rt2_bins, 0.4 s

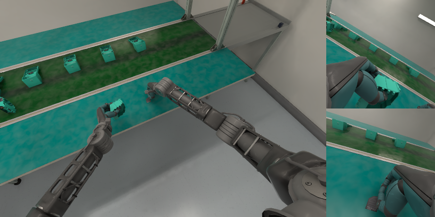R 693 -292 12, 9 27 -96, 93 -38 -2, 0, tips 17 40 106, 19 51 108, 7 44 71, -10 41 63. L 670 -88 118, 34 -82 -46, -92 -38 1, 20, tips 15 -29 124, 21 -62 125, 3 -64 125, -13 -68 121. Base. Camera 215 -41 745, 42 -31 -85, -60 -80 0

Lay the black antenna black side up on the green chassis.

0 128 128 132 128 128 128 255 128 128 128 128 128 128 128 128 126 128 129 126 128 128 128 128 128 128 243 127 128 128 128 128 128 128 128 128 128 128 128 128 128 128
